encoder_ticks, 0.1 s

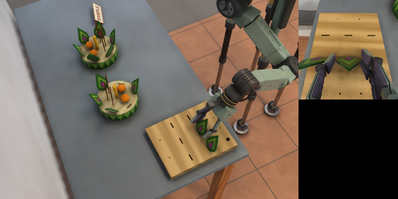R joints -112 59 64 119 105 87 5, 579 376 806, 61 0 -79, 1 -100 0, 61. Torso joints 554. Base. Camera 933 844 1913, -17 -51 -84, -90 42 -7
768,2723,2777,3399,3240,3043,2109,61,554,0,0,2048

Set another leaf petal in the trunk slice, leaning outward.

774,2718,2785,3394,3251,3036,2110,61,554,0,0,2048
